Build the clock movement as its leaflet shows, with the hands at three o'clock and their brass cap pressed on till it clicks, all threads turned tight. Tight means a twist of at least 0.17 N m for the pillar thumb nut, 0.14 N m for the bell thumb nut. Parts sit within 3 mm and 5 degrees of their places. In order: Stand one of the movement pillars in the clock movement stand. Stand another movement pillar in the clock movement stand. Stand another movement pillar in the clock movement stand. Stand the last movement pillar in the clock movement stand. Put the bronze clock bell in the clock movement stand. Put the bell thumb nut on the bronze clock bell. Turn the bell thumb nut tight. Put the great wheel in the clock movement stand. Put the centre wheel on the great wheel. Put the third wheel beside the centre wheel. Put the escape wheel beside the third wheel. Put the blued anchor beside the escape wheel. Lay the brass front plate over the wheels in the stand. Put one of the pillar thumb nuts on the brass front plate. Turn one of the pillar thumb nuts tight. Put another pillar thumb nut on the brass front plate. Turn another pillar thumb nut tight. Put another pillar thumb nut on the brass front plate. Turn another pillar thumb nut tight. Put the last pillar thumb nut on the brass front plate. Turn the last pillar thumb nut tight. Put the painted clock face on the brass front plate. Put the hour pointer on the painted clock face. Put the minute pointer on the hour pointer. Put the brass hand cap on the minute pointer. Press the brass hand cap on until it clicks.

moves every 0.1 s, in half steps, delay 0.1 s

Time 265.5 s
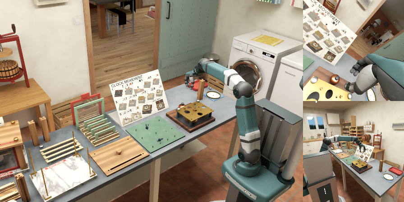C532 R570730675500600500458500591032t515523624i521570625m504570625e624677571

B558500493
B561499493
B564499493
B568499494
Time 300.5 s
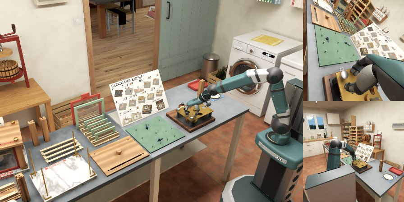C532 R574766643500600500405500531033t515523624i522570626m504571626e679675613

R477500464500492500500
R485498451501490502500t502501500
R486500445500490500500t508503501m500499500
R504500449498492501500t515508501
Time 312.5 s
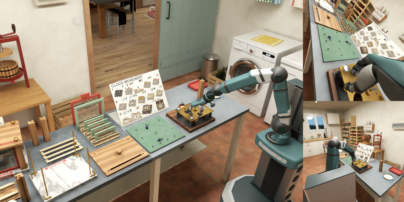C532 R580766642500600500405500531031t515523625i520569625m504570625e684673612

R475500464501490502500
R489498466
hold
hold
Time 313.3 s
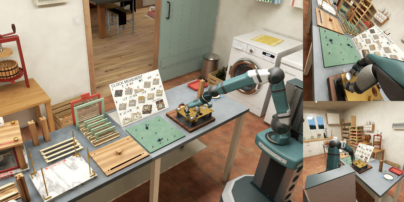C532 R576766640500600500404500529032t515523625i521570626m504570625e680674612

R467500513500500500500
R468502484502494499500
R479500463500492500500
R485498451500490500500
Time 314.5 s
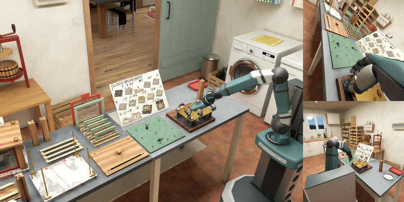C532 R578765630499600500403499523033t517524624i521570626m506576626e684673609

R524504577499516498500m497491498
R502506564m498484497
R475508559500508497500m500485497
R456512539i497493499m500497500
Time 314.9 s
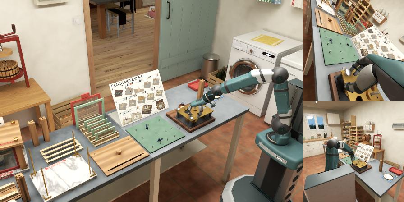C532 R579765641499600500405499530033t515523625i522573626m504569625e684673611

R453502511502500499500i499498500m500502501
R465498484500494500500m500504501
R477500464500492500500i500501500
R483498452500490500500
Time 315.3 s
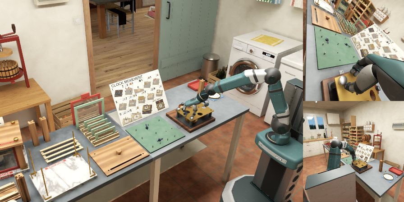C532 R571766641500600500404500529032t511522625i521570626m504570625e677676614

R485500445500490500500t508501500
R505500448500492500500t514503501
R530506454498496501500t521506501
R546508474t516507500
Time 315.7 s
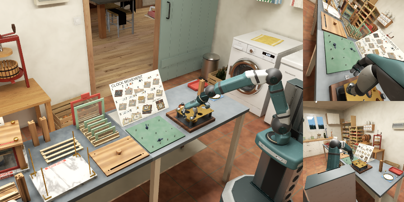C532 R571765632501600500402501522034t511521624i521570625m504570625e677676611

R551500491t503501500
R539498515500506500500t498499500
R526500543500510500500t495498500
R524502564499514498500t497499500
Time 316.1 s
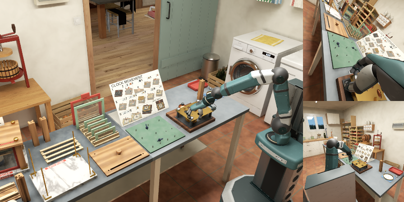C532 R579765630499600500403499523034t517524624i521570625m506577627e684673609

R525504575499516498500m497489498
R502506562i498498500m499484496
R477508555i494495499m500485496
R468512514499498496500i497493499m500497499
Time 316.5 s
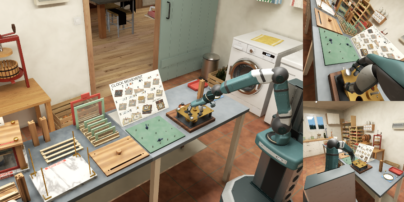C532 R579765641499600500405499530033t515523624i522573626m504569625e685673611

R477502470500492497500i499498500m500502501
R490496467500492500500i499500500m500504501
Ri500501500m500503501
hold
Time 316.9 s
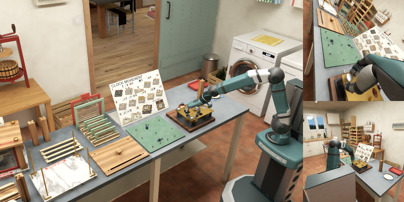C532 R575765637500600500404500527031t515523624i521569625m504569625e680674612

hold
R500474500
R504450505500502500500t500499500i500501500m500501500
R517444519500506500500
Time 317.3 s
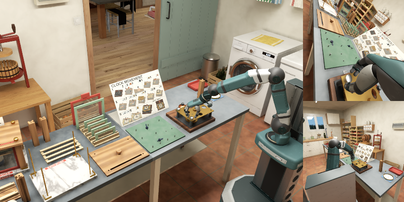C532 R575762637500600500404500527032t515523624i521570625m504570625e681674612

R535456539500510500500
R553468562500516500500
R567474580500520500500
R573482591500524500500
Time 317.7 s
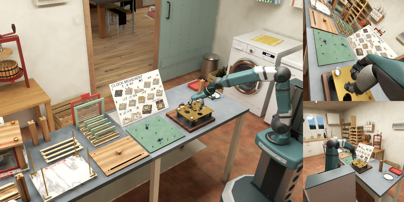C532 R583754646500600500406500535033t515523624i521571625m504571625e688672611

R570490597502524499500
R568500601502526499500
R566506605500526497500
R565510607499526498500
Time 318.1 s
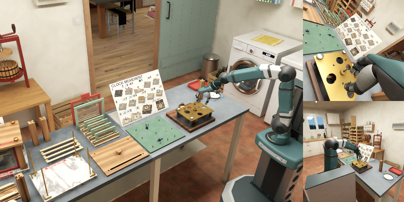C532 R597752665500600500414500551033t515523624i521571625m504571625e695671611

R564512609502526499500
R566512608502526499500
R566512608502526499500
R566512608500526500500
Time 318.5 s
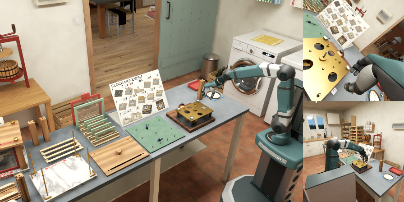C532 R609754685500600500425500566033t515523624i521571625m504571625e696671614

R565514607500526500500
R565514607502524499500
R562514609502522499500
R556516611503522500500
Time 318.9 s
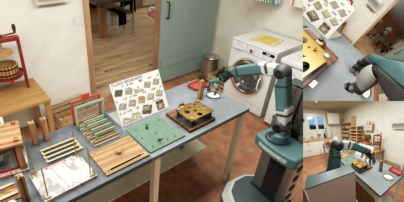C532 R621757706500600499437501578033t515523624i521571625m504571625e694672621

R550520610503520500500
R543524611502518499500
R536524611500516500500
R526528612500514500500
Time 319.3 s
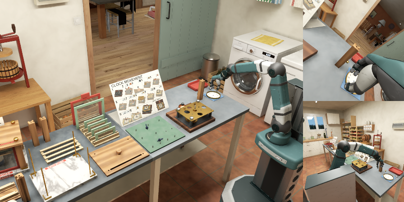C532 R630761727500600499449501586033t515523624i521571625m504571625e691676632

R520530611503512500500
R514532610503510500500
R513532611503510500500
R510532608501510502500
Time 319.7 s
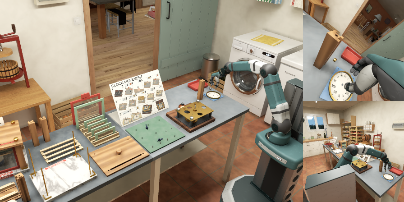C532 R633766749500600499456501590033t515523624i521571625m504571625e686685648

R509534607501508502500
R506542596503506500500
R504550583503504500500
R501554563501504502500
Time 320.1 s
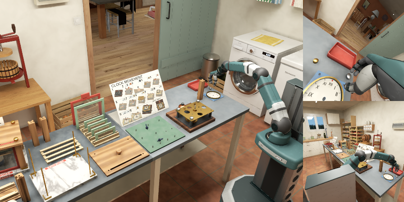C532 R635774770500600499461501592033t515523624i521571625m504571625e683699664

R499550544
R498532524
hold
hold
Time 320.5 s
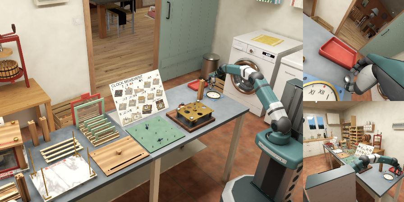C532 R635782778500600499463501593033t515523624i521571625m504571625e681711672

R500502500
R498504501500500500500t500501500
R499514506t500505500i500498500m500499500
R499524508t500501500i500501500m501500500
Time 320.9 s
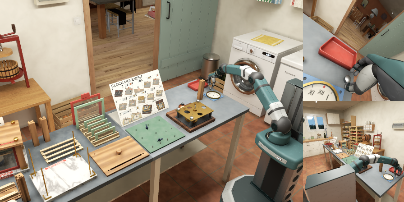C532 R634782778500600500463500593033t515523624i521571625m504571625e681711672

R501532507t500504500i500498500m500498500
R500530503t500498500i500499500m500499500
R500520500i500499500
hold
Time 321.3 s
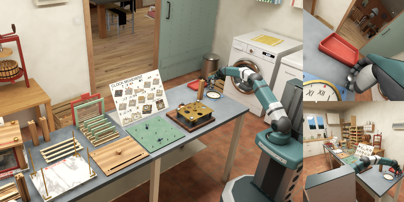C532 R635788779500600500463500593029t515525624i521569625m504570625e680714674

R500500500t500499500
Rt500505500i500496500m500495500
Rt500505500
Ri500496500m500495500
Rt500504500i500496500m500495500
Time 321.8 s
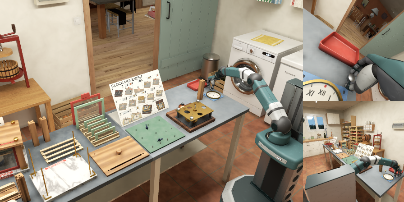C532 R634789779500600500463500593024t515527624i521567625m504566625e680714674

Rt500504500i500496500m500495500
Rt500499500i500498500m500495500
Rt500503499m500500499
Rt500508498i500497499m500499499
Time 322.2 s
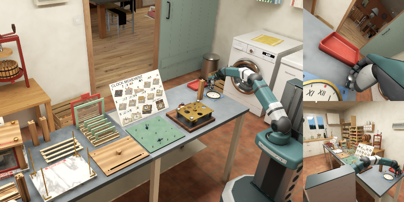C532 R634788779500600500463500593020t515527625i521564626m504562626e680714674

Rm500500499
Ri500496499m500498499
Rm500497499
hold
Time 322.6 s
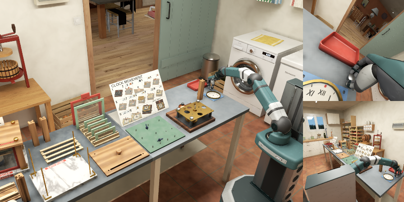C532 R634789779500600500463500593019t515530624i521564625m504563625e680714674

Rt501505499
hold
hold
hold
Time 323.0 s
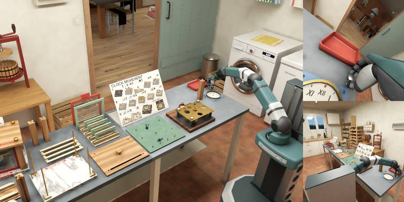C532 R634788779500600500463500593019t515529624i521564625m504563625e680714674

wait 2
R501472494
R499444486
R494432459503496500500
R487440431500494500500
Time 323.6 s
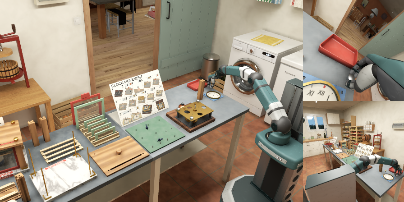C532 R634783778500600500463500593019t516529624i521564625m504563625e681711672

R483442409500492500500
R481442401499490498500t500507498
R480444396499490498500t500508498i499496499
R482444398499490498500i499495499
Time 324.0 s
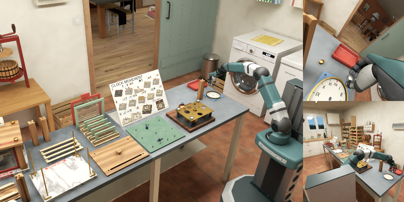C532 R631771761500600501458499591019t516529624i521563625m504563625e683695659

R480444396499490498500
R479446398497488500500
R478454393497488500500
R476464390497486500500
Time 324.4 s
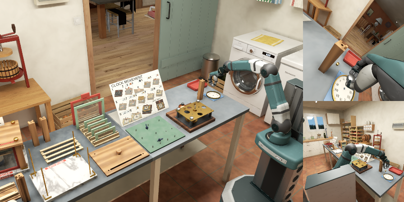C532 R628760741500600501451499587018t515530624i521563626m504563625e686682643

R476482387499484498500
R476496384499484498500
R477506382497484500500
R474508381498482501500
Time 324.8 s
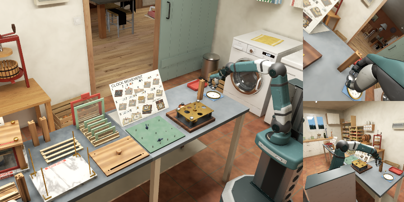C532 R624756718500600501442499581018t515530624i521563626m504563625e691675628

R474508381500480500500
R474508381499478498500
R474508381497478500500
R474510381497478500500
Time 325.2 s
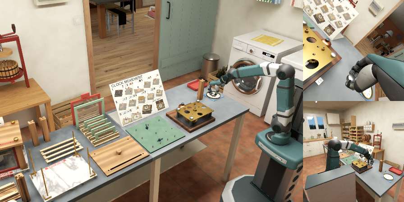C532 R619757695500600501431499573018t515530624i521563626m504563625e697671616

R475510386497478500500
R475514393497478500500
R481520416498482501500
R486524443500488500500
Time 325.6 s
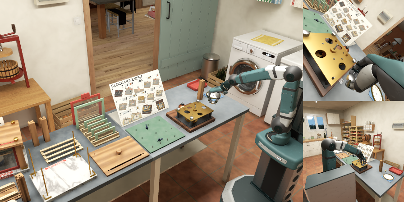C532 R615760673500600501421500561018t515530624i521563626m504563625e703670608

R490516470
R493508488499498498500t500505499i500497499
Rm501498500
hold
